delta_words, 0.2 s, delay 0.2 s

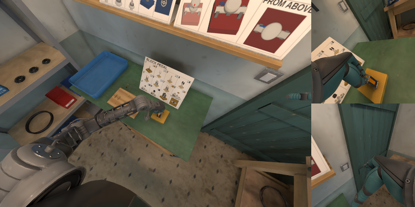R 415 233 134, 0 82 57, 100 0 -1, 96, tips 15 -12 123, 21 106 124, 4 106 125, -13 107 122. L 25 704 275, 0 100 0, -93 0 -37, 1, tips 15 -36 124, 16 -60 125, 6 -44 70, -10 -41 63. Base. Head 31 64. Camera 845, 0 90 44, 100 0 0

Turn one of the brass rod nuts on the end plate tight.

R right 0 L down 1 near 1 cw 30 close 1t500497500i500502500m500500497r500499497 B500500500
